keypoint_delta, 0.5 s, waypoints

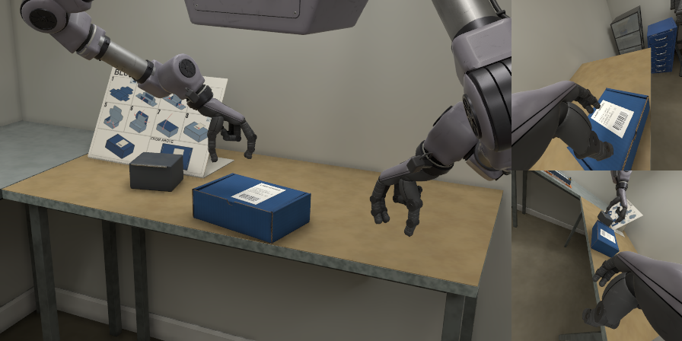R 258 458 1075, 0 100 0, -54 0 84, 52, tips 15 14 124, 24 81 125, 5 80 126, -11 40 66, -27 38 59. L -52 445 1437, 7 99 -13, -96 3 -29, 65, tips 15 -6 124, 24 -87 125, 5 -87 125, -11 -40 66, -27 -38 59. Base. Camera 1415, 0 32 95, 100 -1 0

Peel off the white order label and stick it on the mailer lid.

R500500500501500500501500500t500500500i500500500m500500500r500500500l500500500 L465486502488501509502500488t500500500i500501500m500500500r500500499l500500500 B500500500
